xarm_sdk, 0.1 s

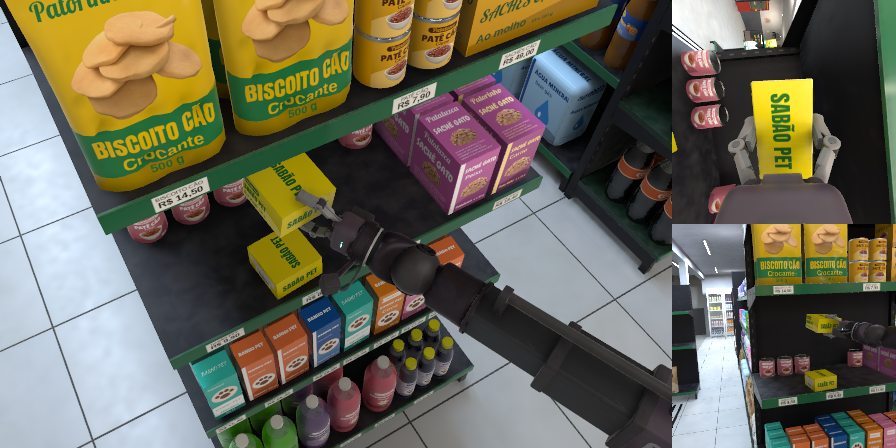R 347 807 1308, 21 97 14, -3 -14 99, 54. Camera -189 616 2064, 56 14 -81, 26 -97 1
arm.set_servo_cartesian([347.0, 806.9, 1307.5, 81.8, -0.3, 167.5])
arm.set_gripper_position(661)

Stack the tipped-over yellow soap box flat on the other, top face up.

arm.set_servo_cartesian([346.8, 806.5, 1280.7, 81.7, -0.2, 167.5])
arm.set_gripper_position(615)
